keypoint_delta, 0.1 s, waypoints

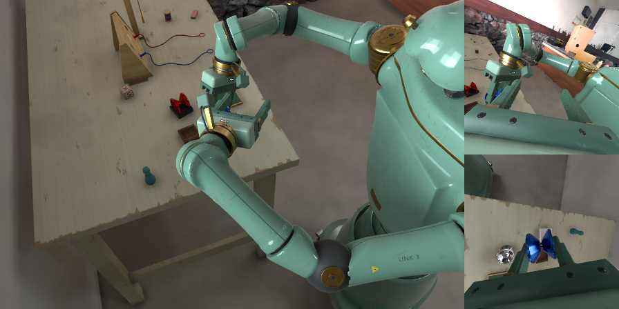R -78 736 687, -21 93 -30, -71 -36 -60, 43. L -2 582 567, 39 21 90, 92 -12 -37, 80. Camera 926, -5 80 60, 100 6 0

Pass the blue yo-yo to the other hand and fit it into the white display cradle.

R424566473534498541538534569 L500498500499504500498503500
